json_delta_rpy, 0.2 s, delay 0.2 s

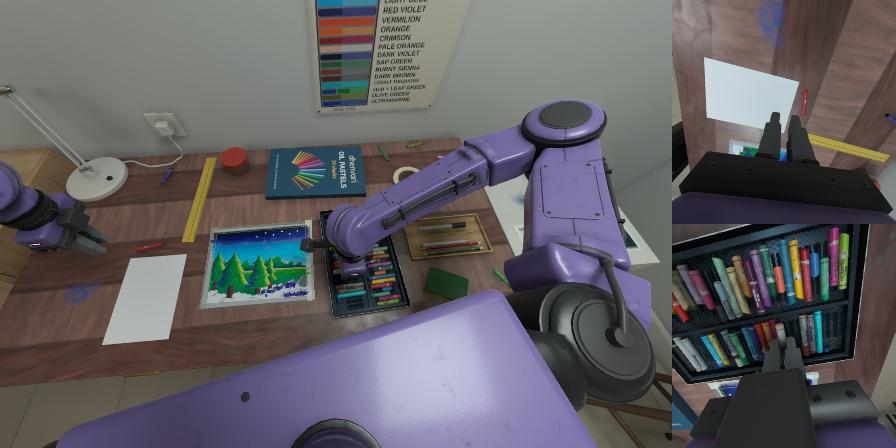R 299 -107 41, 0 0 -100, -99 16 0, 9. L 474 404 143, 0 0 -100, 99 -15 0, 14. Base. Head -17 61. Camera 113 -19 635, 47 -14 -87, -29 -96 0

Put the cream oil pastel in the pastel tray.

{"right": {"grip": 0.07}}
